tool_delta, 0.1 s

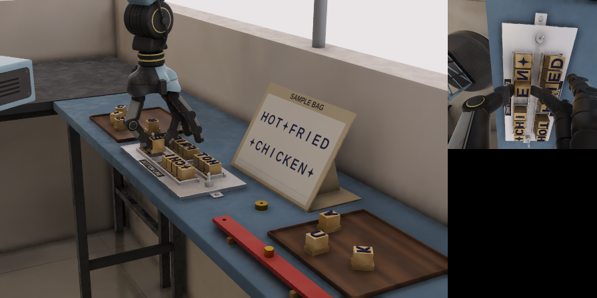R -156 476 1453, 3 100 1, 88 -3 47, 24, tips 0 -25 176, 30 95 177, 0 23 178, -30 95 176. Camera 535, 0 33 95, 100 0 0

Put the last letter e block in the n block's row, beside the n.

R500500508500500500485t500513496i500500500m500481493
